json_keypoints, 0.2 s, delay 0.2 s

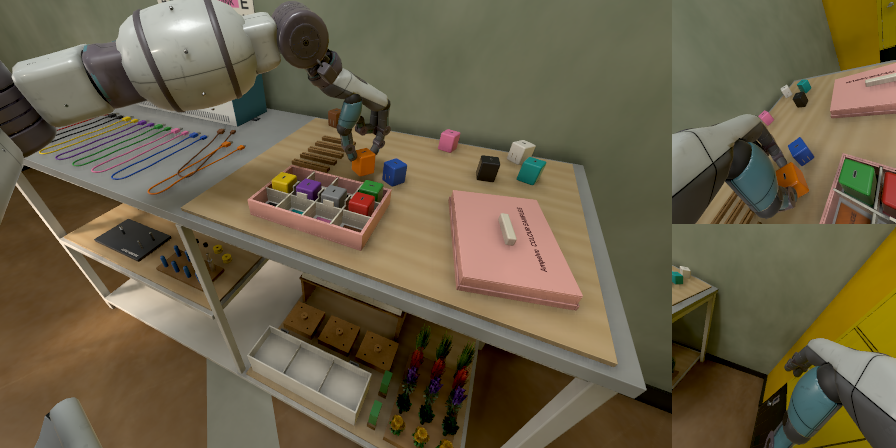R 635 -538 248, 0 0 -100, 100 0 0, 119, tips 21 -14 152, 30 130 154, 6 130 155. L 756 403 88, 4 -2 -100, -92 38 -4, 19, tips 22 -29 153, 23 -83 155, 8 -54 86. Base. Head 40 39. Camera 247 55 378, 59 50 -63, 64 -77 0
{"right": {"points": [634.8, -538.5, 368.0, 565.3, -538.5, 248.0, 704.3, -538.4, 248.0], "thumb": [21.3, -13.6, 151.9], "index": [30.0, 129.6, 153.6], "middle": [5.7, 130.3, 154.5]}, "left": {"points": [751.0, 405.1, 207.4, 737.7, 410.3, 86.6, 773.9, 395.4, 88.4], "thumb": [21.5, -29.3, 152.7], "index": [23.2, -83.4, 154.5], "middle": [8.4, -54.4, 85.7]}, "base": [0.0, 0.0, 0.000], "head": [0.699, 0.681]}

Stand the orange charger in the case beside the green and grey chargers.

{"right": {"points": [634.7, -538.2, 368.2, 565.2, -538.2, 248.2, 704.2, -538.1, 248.2]}, "left": {"points": [731.8, 405.7, 237.8, 728.6, 407.3, 117.3, 747.4, 391.8, 119.0], "thumb": [22.6, -42.1, 150.3], "index": [24.8, -71.6, 151.7], "middle": [8.4, -54.5, 79.1]}, "base": [-0.1, 0.1, 0.000], "head": [0.696, 0.682]}
